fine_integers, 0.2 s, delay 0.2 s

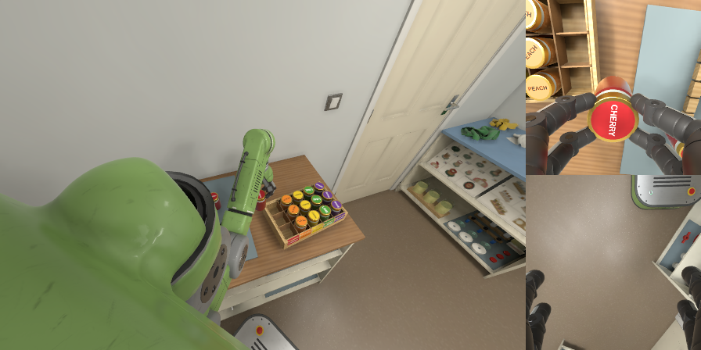R 379 -370 1065, 0 0 -100, 0 100 0, 126, tips 18 -74 147, 18 74 147, -18 74 147, -18 -74 147. L 418 365 1073, 0 1 -100, -90 44 1, 30, tips 19 23 146, 18 -24 146, -18 -24 146, -18 23 146. Base. Head 42 47. Camera 92 54 1669, 51 46 -73, 67 -74 0
37902,-36995,106514,0,-31391,3,12610,1845,-7383,14668,1842,7365,14673,-1842,7365,14673,-1842,-7365,14673,41762,36506,107322,-16647,26559,193,3047,1872,2269,14599,1842,-2379,14619,-1842,-2354,14578,-1842,2313,14587,0,0,0,7326,8216

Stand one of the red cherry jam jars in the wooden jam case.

37903,-37000,106514,-1,-31394,-23,12610,1845,-7381,14668,1842,7362,14675,-1842,7362,14675,-1842,-7362,14675,45880,28905,106482,-17297,26165,66,1552,1829,664,14039,1842,-6,13742,-1842,-122,13725,-1842,-26,13642,-11,14,2,7304,8213
